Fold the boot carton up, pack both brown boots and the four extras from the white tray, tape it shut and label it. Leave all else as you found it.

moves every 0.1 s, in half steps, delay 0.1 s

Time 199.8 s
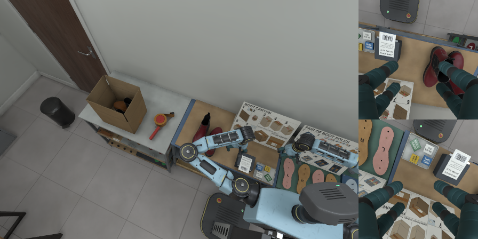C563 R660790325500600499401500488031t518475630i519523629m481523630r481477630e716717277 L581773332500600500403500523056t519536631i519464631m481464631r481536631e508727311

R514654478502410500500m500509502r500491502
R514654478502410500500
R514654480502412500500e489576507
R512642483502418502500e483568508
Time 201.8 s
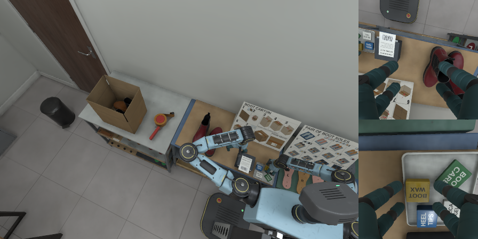C563 R665859320500600500458500409043t518470631i519529631m481530631r481471631e706751280 L581773332500600500403500523056t519536631i519464631m481464631r481536631e508727311

R502516498t500505500i500495500m500495500r500505500
R502506498
Rt500505500i500495500m500495500r500505500
Rt500501500i500499500m500499500r500501500
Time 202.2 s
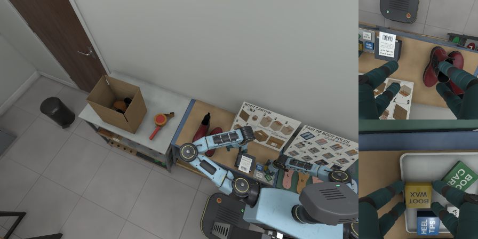C563 R665862320500600500458500409038t518474631i519527631m481527631r481473631e704754279 L581773332500600500403500523056t519536631i519464631m481464631r481536631e508727311

Rt500504499i500495499m500494499r500506499
Rt500507498i500489497m500489497r500511497
Rt500508498i500487497m500487497r500513497
R500496498
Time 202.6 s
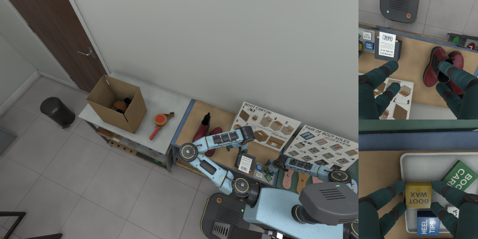C563 R665862320500600500458500409035t518475631i519527631m481526631r481475631e704754279 L581773332500600500403500523056t519536631i519464631m481464631r481536631e508727311

R502486496500502500500r500512497
R504468496500504500500
R508450495500506500500 L504500496t500495500i500505500m500505500r500495500
R513424493500514500500 L513506495500492500500
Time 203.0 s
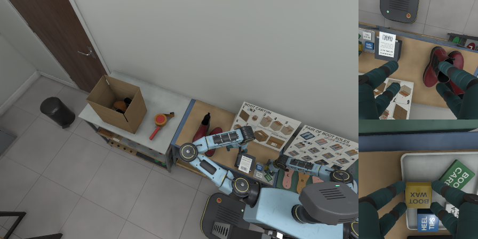C563 R665857320500600500456500410035t518475631i519526631m481526631r481475631e706751279 L581773332500600500403500523055t519535631i519464631m481465631r481535631e508727311

R523404489500522500500e549434491 L529516493500484500500t500495500i500505500m500505500r500495500
R535382486500532500500e562420479 L555534490500470500500i500505499m500505499r500496500
R542368483500540500500e569414466 L579552485500456500500t500494499i500510498m500510498r500490498
R548360481498546502500e566414459 L603570483502444500500t500498500i500504500m500503500r500497500
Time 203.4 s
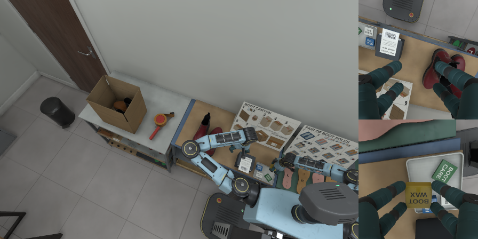C563 R670839318500600501442501419035t518475631i519526631m481526631r481475631e716739276 L588778331500600499400500508042t519530631i519471631m481472631r481529631e514729318

R550356480498550502500 L619584481502434500500t500500501i500499500m500498500r500501500
R552354480498552500500 L624596478502430500500t500502501i500496501
R554354478498554500500 L624602478502430498500
R556354478498554500500 L620608479502432498500
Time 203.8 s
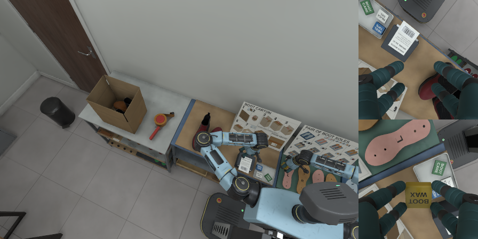C563 R679814315500600501420501440035t518475631i519526631m481526631r481475631e727724266 L609794329499600499405498468043t519530631i519471631m481471631r481529631e533738331

R556354478498556500500e538434427 L616612479502434498500i500499500
R556356476498558500500e530436428 L610616480502436498500
R558356476498560500500 L608618480502438498500
R558356478498562500500 L605622483502440496500
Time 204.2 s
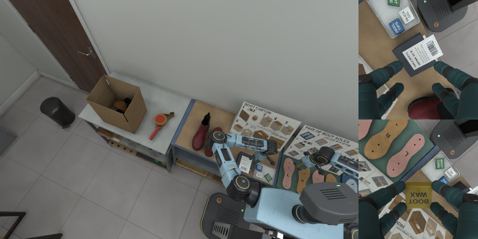C563 R689789312500600502405500470035t518475631i519526631m481526631r481475631e734714252 L629813326498600499424498435044t519530631i519470631m481470631r481529631e554750334

R560358477498562500500 L601622483504444496500e604566477
R564360477498564500500 L589614484504448498500e595558470
R564362475498566500500 L577600486504456498500e585550467
R560374475498562500500 L557578490502466498500
